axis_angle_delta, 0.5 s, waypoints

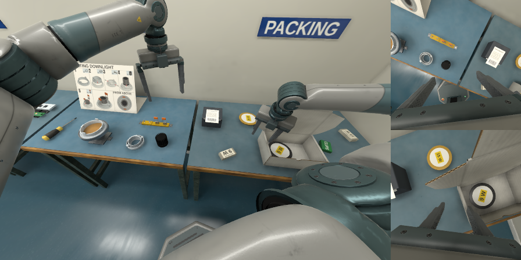R 359 -503 921, 15 -16 -98, -87 -50 -5, 70. L 616 -137 1103, 0 0 -100, 0 -100 0, 128. Base. Camera 126 -38 1410, 61 -29 -74, -43 -90 0

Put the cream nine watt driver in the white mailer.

right position: 3.6 15.3 -5.3; rotation: 0.33 0.15 -0.93 36.1
left position: 0.0 0.0 0.0; rotation: -0.76 0.65 0.07 0.1
base: 0.0 0.0 0.0
